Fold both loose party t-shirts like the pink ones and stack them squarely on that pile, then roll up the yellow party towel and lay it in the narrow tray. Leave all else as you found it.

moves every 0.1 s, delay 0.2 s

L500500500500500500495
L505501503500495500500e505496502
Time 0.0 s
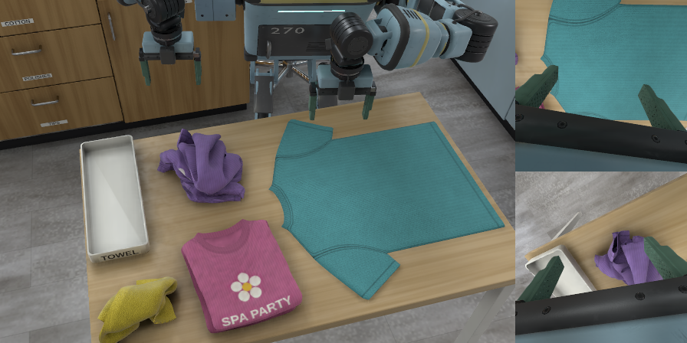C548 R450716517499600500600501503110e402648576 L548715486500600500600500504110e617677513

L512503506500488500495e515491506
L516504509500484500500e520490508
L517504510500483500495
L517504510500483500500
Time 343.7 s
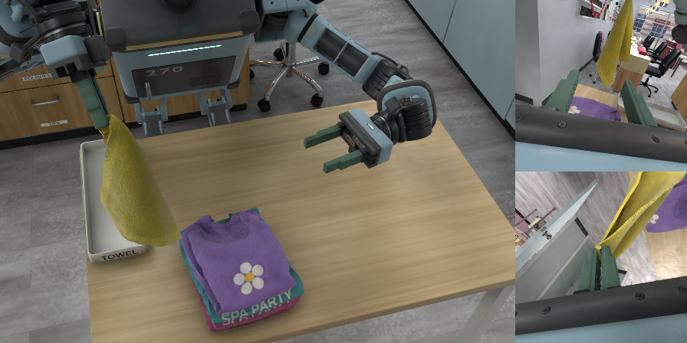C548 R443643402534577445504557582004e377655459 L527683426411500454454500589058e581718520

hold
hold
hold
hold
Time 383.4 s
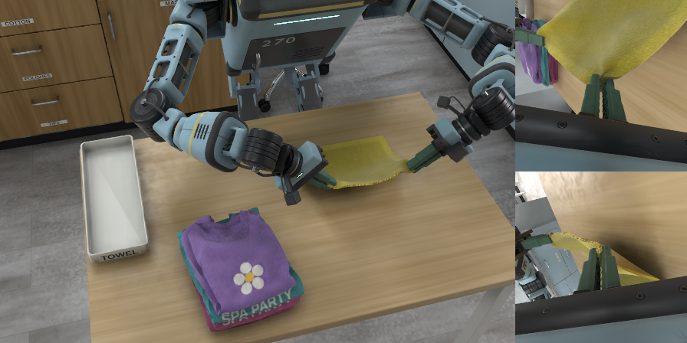C548 R542732451573566518436575486004e444715487 L588732464427565482563576518006e652708545

R499476503508502484500 L500475503500498519500
R499476503509502484500 L500476503500498519500
R499480503511503485500 L500480503502497517500
R499482502512503487500 L500483502505497516500
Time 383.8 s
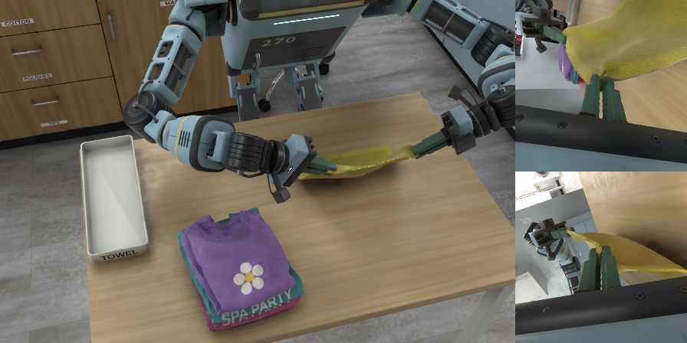C548 R541720453589540522459591500004e439721491 L588720466411540478536591519006e655714551

R499484502513503488500 L499484502507497517500
R500485502513502488500 L499484502507498517500
R500485503514501488500 L500485503506498517500
R500484502514501488500e500511505 L500485502506498517500
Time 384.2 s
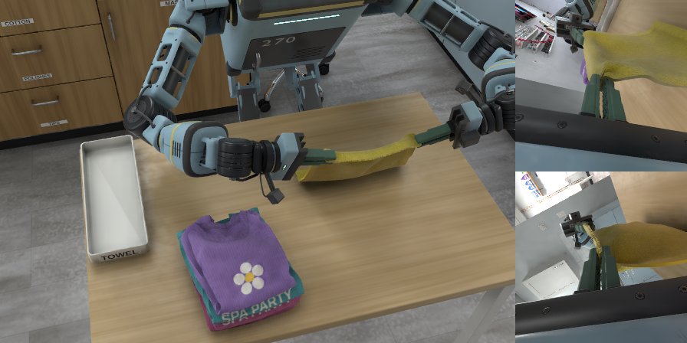C548 R541714454595522523474595517004e438725493 L588714466405521477515595527006e655717553

R499484502514501488500 L499485502507499516500
R499486502513500490500 L499485502506500515500
R500491502508500493500 L500491502504500510500
L500497501
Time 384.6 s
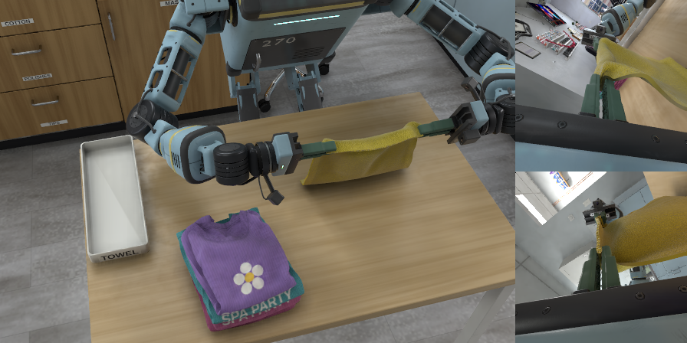C548 R541707455597500524491593536004e438731496 L588707467403500475491593537006e654722555

hold
hold
hold
hold
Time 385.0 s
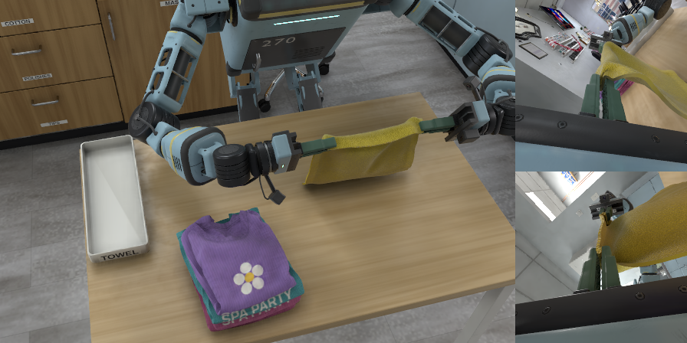C548 R541705455597495524495591540004e439733497 L588706468403495475486591539006e654724556

L499500500
hold
hold
hold
hold
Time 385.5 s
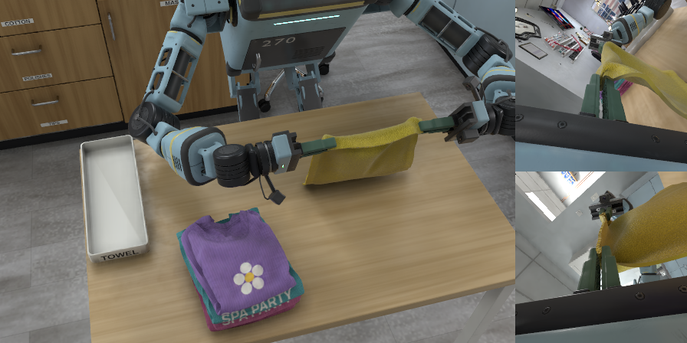C548 R541706455597495524495591540004e439733497 L587706468403495475486591539006e654724556

hold
R500500500507500501500 L500500500506501505500e500499500
R500500500514499503500 L500500500512501509500
R500500500516499504500 L500500500514501510500
R500500500516499504500 L500500500514502510500
R500500500516499504500 L500499500514503510500
